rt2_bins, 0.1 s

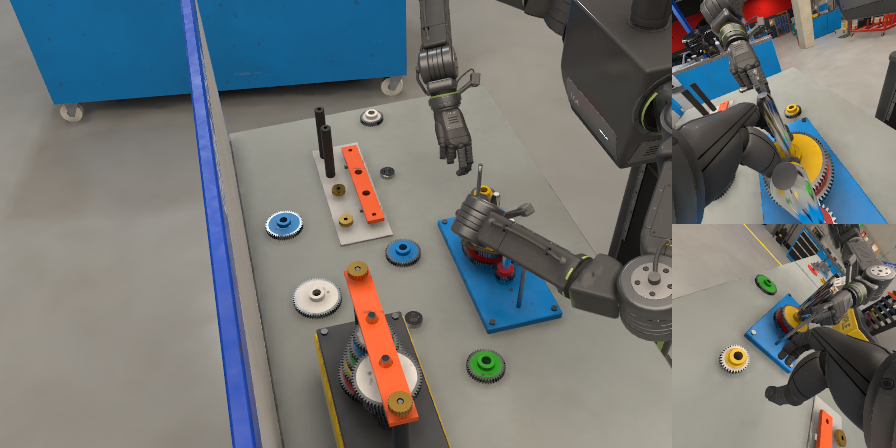R 343 -98 96, 0 0 -100, -2 100 0, 40, tips 13 13 104, 19 65 105, 5 66 105, -8 34 55, -18 33 50. L 339 90 86, -41 -10 -91, -2 99 -10, 24, tips 13 -20 104, 20 -53 104, 6 -60 106, -9 -36 47, -18 -35 43. Base. Camera 756 980 1047, -10 -71 -70, -97 21 -8

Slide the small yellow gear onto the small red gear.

0 120 130 120 128 128 141 130 128 128 128 128 128 128 128 128 128 128 128 128 128 128 128 136 131 136 128 128 128 129 128 129 128 128 125 128 128 127 127 128 129 129 128 129 129 128 128 128
